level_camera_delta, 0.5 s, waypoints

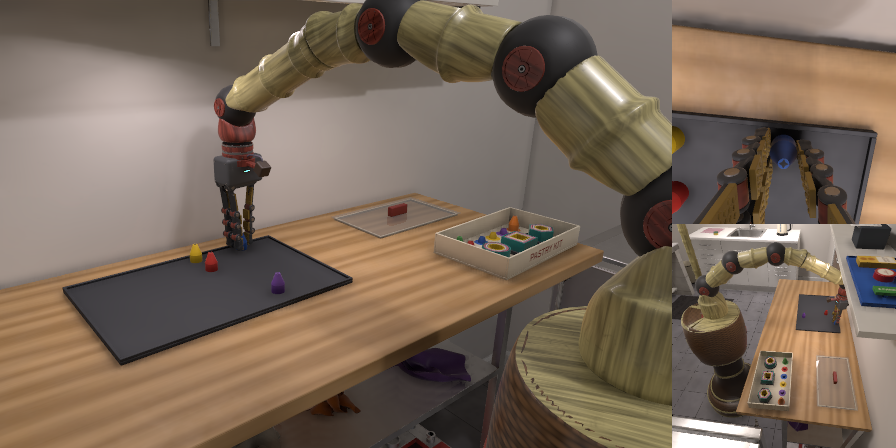R -195 413 1075, 0 100 0, 66 0 75, 23. Base. Camera 446, 1 33 94, 100 -2 0

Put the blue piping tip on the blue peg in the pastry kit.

R507454501500500500490 B500500500
